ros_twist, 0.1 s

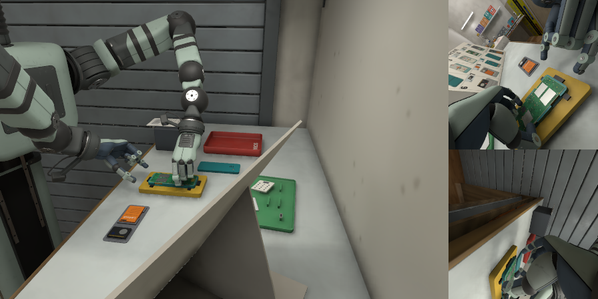R 330 85 40, 74 21 -64, -28 96 0, 40, tips 12 3 104, 13 75 105, 5 36 63, -8 34 56. L 432 124 19, 0 -1 -100, -28 96 -1, 24, tips 13 -14 91, 14 -64 92, 5 -36 59, -8 -34 53. Base. Camera 773 -390 376, -37 83 -41, 91 41 1

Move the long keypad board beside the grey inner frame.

right_twist: {linear: {x: 0.000, y: 0.000, z: 0.000}, angular: {x: 0.00, y: 0.00, z: 0.00}}
right_gripper: {position: 0.040}
right_thumb: {thumb_x: 0.000, thumb_y: 0.000, thumb_z: 0.000}
right_index: {index_x: 0.000, index_y: 0.000, index_z: 0.000}
right_middle: {middle_x: 0.000, middle_y: 0.000, middle_z: 0.000}
right_ring: {ring_x: 0.000, ring_y: 0.000, ring_z: 0.000}
left_twist: {linear: {x: 0.000, y: 0.000, z: 0.000}, angular: {x: 0.00, y: 0.00, z: 0.00}}
left_gripper: {position: 0.009}
left_thumb: {thumb_x: 0.000, thumb_y: 0.000, thumb_z: 0.000}
left_index: {index_x: 0.000, index_y: 0.000, index_z: 0.000}
left_middle: {middle_x: 0.000, middle_y: 0.000, middle_z: -0.015}
left_ring: {ring_x: 0.000, ring_y: 0.000, ring_z: 0.000}
cmd_vel: {linear: {x: 0.000, y: 0.000}, angular: {z: 0.00}}
